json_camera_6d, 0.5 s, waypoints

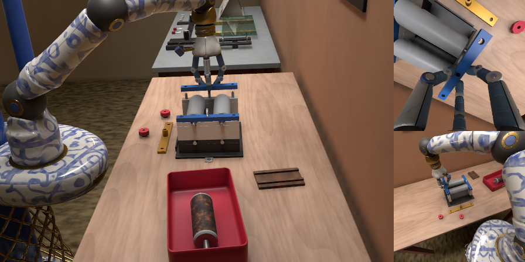R 38 -146 1360, 8 93 37, 7 -37 93, 26, tips 0 -18 150, 19 12 147, -19 12 148. Base. Camera 627, -6 -89 -44
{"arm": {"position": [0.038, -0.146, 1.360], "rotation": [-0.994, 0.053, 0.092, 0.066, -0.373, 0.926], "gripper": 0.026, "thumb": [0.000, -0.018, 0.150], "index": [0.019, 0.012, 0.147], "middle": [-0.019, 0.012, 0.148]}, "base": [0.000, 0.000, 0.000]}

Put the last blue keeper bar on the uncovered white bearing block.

{"arm": {"position": [0.040, -0.123, 1.371], "rotation": [-0.995, 0.047, 0.089, 0.065, -0.368, 0.928], "gripper": 0.011, "thumb": [0.000, 0.003, 0.140], "index": [0.011, -0.004, 0.141], "middle": [-0.011, -0.004, 0.141]}, "base": [0.000, 0.000, 0.000]}
